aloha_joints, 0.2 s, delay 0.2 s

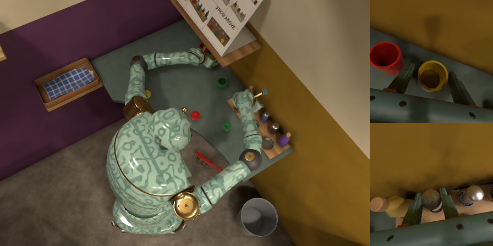R joints 118 -2 -101 69 -139 81 50, 698 64 88, 67 5 -74, 9 -100 1, 33. L joints 63 65 -39 107 69 -87 -108, 640 427 40, 68 17 -71, 23 -97 -1, 66. Torso joints 180. Base. Camera -15 -384 1451, 22 34 -91, 88 -47 3
[1.107, 1.136, -0.687, 1.864, 1.213, -1.514, -1.890, 0.60, 2.059, -0.028, -1.756, 1.200, -2.423, 1.413, 0.881, 0.30, 0.180, 0.000, 0.000, 0.000]

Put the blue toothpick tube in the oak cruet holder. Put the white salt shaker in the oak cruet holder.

[1.107, 1.136, -0.687, 1.864, 1.213, -1.514, -1.890, 0.60, 2.049, -0.028, -1.761, 1.204, -2.432, 1.407, 0.893, 0.21, 0.180, 0.000, 0.000, 0.000]
